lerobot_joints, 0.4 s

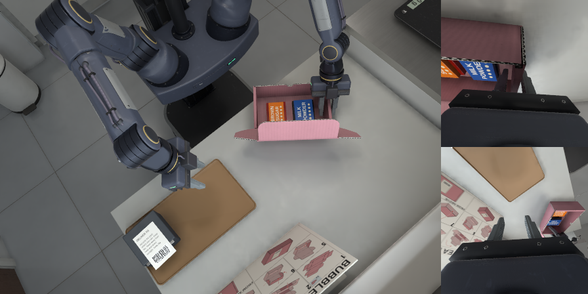R joints 5 20 -4 78 0 68 -67, 533 -291 261, 23 28 -93, -82 57 -3, 44. L joints -7 41 -13 102 21 19 -63, 550 164 34, 35 -28 -90, 63 78 0, 27. Torso joints 479. Base. Camera 821 -306 1051, -37 12 -92, 61 78 -14
{"right_j1.pos": 5.2, "right_j2.pos": 19.6, "right_j3.pos": -4.3, "right_j4.pos": 78.1, "right_j5.pos": 0.5, "right_j6.pos": 68.5, "right_j7.pos": -67.4, "right_grip.pos": 40, "left_j1.pos": -6.9, "left_j2.pos": 40.8, "left_j3.pos": -13.3, "left_j4.pos": 101.8, "left_j5.pos": 21.1, "left_j6.pos": 18.7, "left_j7.pos": -63.1, "left_grip.pos": 25, "t1.pos": 479.3, "forward.pos": 0.0, "left.pos": 0.0, "turn_left.pos": 0.0}

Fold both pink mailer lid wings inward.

{"right_j1.pos": 5.2, "right_j2.pos": 19.6, "right_j3.pos": -4.3, "right_j4.pos": 78.1, "right_j5.pos": 0.5, "right_j6.pos": 68.5, "right_j7.pos": -67.4, "right_grip.pos": 40, "left_j1.pos": -5.7, "left_j2.pos": 41.3, "left_j3.pos": -12.2, "left_j4.pos": 102.0, "left_j5.pos": 21.3, "left_j6.pos": 17.6, "left_j7.pos": -64.0, "left_grip.pos": 0, "t1.pos": 479.3, "forward.pos": 0.0, "left.pos": 0.0, "turn_left.pos": 0.0}
